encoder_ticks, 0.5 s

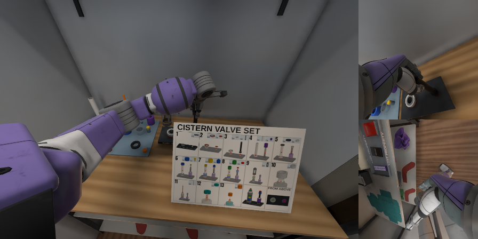R joints -22 29 -9 104 -101 43 -116, 140 -107 677, 11 99 -12, 17 -14 -97, 96, tips 15 -12 123, 21 106 124, 4 106 125, -13 107 122. L joints 90 41 -57 91 34 -99 74, 612 265 989, 0 0 -100, -76 -65 0, 15, tips 15 -31 124, 24 -60 125, 6 -61 125, -10 -40 66. Torso joints 441. Base. Head 35 37. Camera 154 50 1338, 65 45 -61, 57 -82 0
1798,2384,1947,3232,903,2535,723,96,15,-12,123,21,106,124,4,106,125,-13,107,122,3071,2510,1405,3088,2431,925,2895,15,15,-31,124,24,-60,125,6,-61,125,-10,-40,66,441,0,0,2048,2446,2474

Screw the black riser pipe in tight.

1797,2385,1949,3239,901,2535,727,96,15,-12,123,21,106,124,4,106,125,-13,107,122,3051,2642,1432,3083,2740,1266,2285,0,16,-54,116,22,-48,121,5,-50,121,-10,-41,61,439,0,0,2048,2445,2474
